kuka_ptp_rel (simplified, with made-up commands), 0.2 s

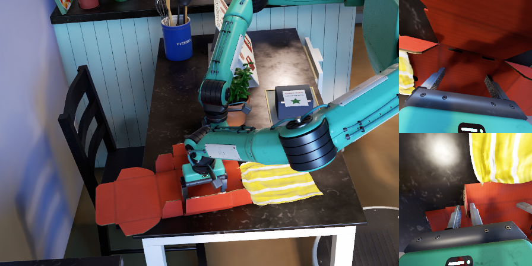R joints 92 5 -121 78 100 -61 56, 601 27 48, -1 -1 -100, -23 97 -1, 22. L joints 82 36 -109 83 91 -57 -29, 648 197 16, 4 -17 -98, 97 24 0, 99. Torso joints 644. Base. Camera 559 1399 1043, 6 -83 -56, -100 -2 -8

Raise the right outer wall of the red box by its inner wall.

R: PTP_REL {A1 2.03, A2 1.16, A3 1.51, A4 -0.41, A5 2.38, A6 -1.63, A7 -2.67}
R: GRIP(60.3)
L: PTP_REL {A1 -0.90, A2 -0.40, A3 0.07, A4 -1.12, A5 0.02, A6 0.55, A7 -0.49}
L: GRIP(100.0)
